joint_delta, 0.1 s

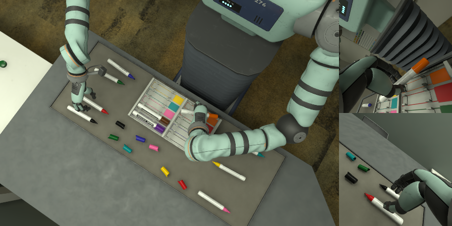R joints 31 62 -35 99 74 -59 54, 515 -294 907, -5 25 -97, 100 5 -3, 30, tips 12 18 104, 18 60 105, 3 61 105. L joints 44 23 -43 85 140 -128 -52, 344 41 895, -15 -19 -97, 88 42 -22, 11, tips 13 -26 105, 19 -49 106, 3 -50 105. Torso joints 305. Base. Camera 560 63 1893, -16 -10 -98, -54 84 0

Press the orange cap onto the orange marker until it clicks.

R491498482520388458558500t500501500 L569476396466558402499489t501487496i498509497m500503499 B500500500
